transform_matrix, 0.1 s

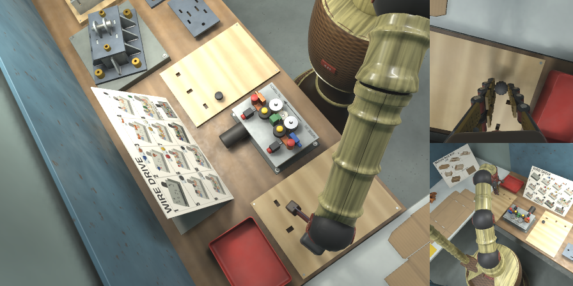R 662 334 50, 0 0 -100, 99 12 0, 25. Camera 776 287 1007, -11 -33 -94, -72 68 -15
matrix: -0.117 0.993 0.001 0.662 0.993 0.117 -0.003 0.334 -0.003 0.001 -1.000 0.050; gripper: 0.025

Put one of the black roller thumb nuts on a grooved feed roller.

matrix: -0.262 0.965 0.001 0.639 0.965 0.262 -0.003 0.303 -0.003 0.000 -1.000 0.069; gripper: 0.015
